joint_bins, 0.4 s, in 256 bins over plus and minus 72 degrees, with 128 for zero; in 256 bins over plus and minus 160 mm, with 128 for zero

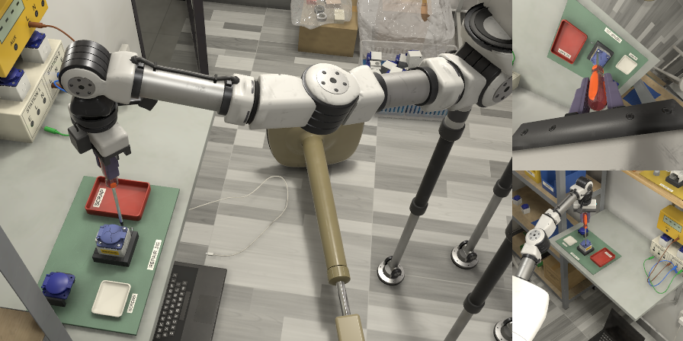R joints -14 102 79 30 -87 -102 -38, 943 -16 263, 5 -2 -100, -36 93 -4, 22. Torso joints 679. Base. Camera 883 662 1066, -18 -59 -79, -96 29 0

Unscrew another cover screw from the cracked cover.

128 129 131 127 125 128 211 0 128 128 128 128
